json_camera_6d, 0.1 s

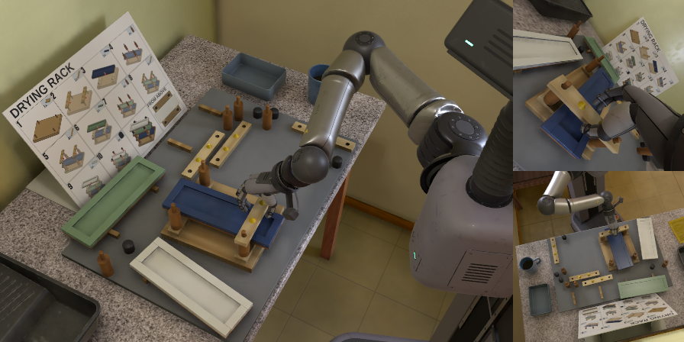R 1 82 1177, -2 65 76, -92 -32 25, 37, tips 13 15 104, 20 64 105, 6 64 105, -8 34 55. Base. Camera 1055, 1 -66 -75
{"arm": {"position": [0.001, 0.082, 1.177], "rotation": [-0.402, 0.686, -0.606, -0.915, -0.318, 0.248], "gripper": 0.037, "thumb": [0.013, 0.015, 0.104], "index": [0.020, 0.064, 0.105], "middle": [0.006, 0.064, 0.105], "ring": [-0.008, 0.034, 0.055]}, "base": [0.000, 0.000, 0.000]}

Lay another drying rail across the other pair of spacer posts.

{"arm": {"position": [-0.003, 0.057, 1.162], "rotation": [-0.402, 0.686, -0.606, -0.915, -0.317, 0.249], "gripper": 0.037, "thumb": [0.013, 0.015, 0.104], "index": [0.020, 0.064, 0.105], "middle": [0.006, 0.064, 0.105], "ring": [-0.008, 0.034, 0.056]}, "base": [0.000, 0.000, 0.000]}
